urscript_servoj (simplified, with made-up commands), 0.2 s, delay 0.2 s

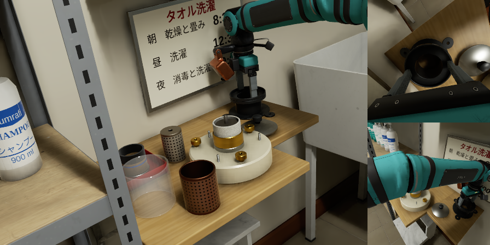R joints 14 26 76 0 78 -80, 885 -212 77, 0 0 -100, -91 41 0, 91. Camera 59 667 518, 74 -54 -40, -64 -75 -16
servoj([0.2513, 0.4549, 1.3240, -0.0027, 1.3571, -1.4017])
rq_move(45)

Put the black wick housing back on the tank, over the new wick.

servoj([0.2552, 0.4220, 1.3283, -0.0021, 1.3862, -1.3708])
rq_move(16)
